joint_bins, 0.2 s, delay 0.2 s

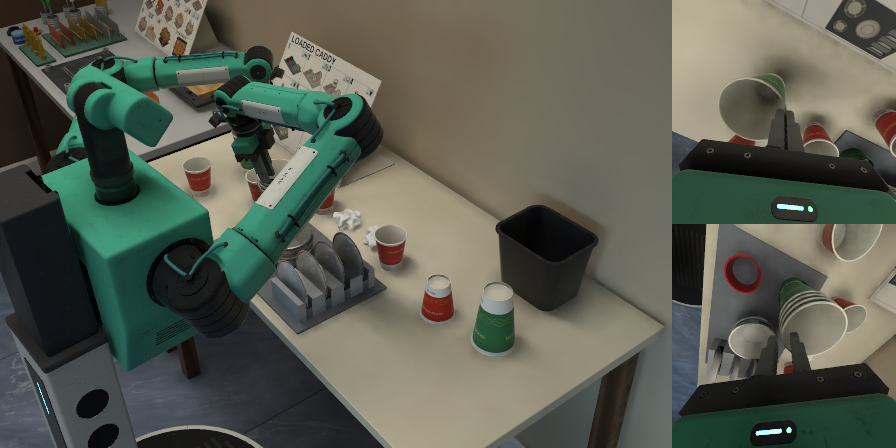R joints 115 -4 -98 95 -75 88 -23, 460 136 192, 18 -14 -97, 86 50 9, 18. L joints 98 56 -94 95 90 -98 49, 608 380 135, -2 11 -99, 18 -98 -11, 1. Torso joints 534. Camera -394 -1207 1191, 50 64 -59, 77 -64 -5

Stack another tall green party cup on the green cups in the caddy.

132 128 133 127 132 132 127 41 130 128 129 127 129 125 128 0 128
